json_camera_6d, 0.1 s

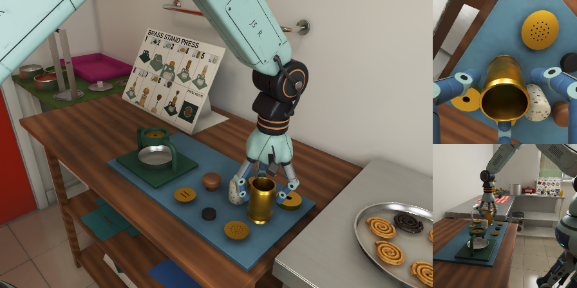R 99 99 689, -5 87 50, -82 -32 47, 66, tips 0 -40 146, 36 20 146, -36 20 147. Base. Camera 1312, 4 -87 -50
{"arm": {"position": [0.099, 0.099, 0.689], "rotation": [-0.567, 0.388, -0.727, -0.822, -0.319, 0.472], "gripper": 0.066, "thumb": [0.000, -0.040, 0.146], "index": [0.036, 0.020, 0.146], "middle": [-0.036, 0.020, 0.147]}, "base": [0.000, 0.000, 0.000]}

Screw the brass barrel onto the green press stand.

{"arm": {"position": [0.099, 0.103, 0.691], "rotation": [-0.568, 0.388, -0.726, -0.822, -0.319, 0.472], "gripper": 0.057, "thumb": [0.000, -0.036, 0.146], "index": [0.032, 0.018, 0.146], "middle": [-0.031, 0.018, 0.147]}, "base": [0.000, 0.000, 0.000]}
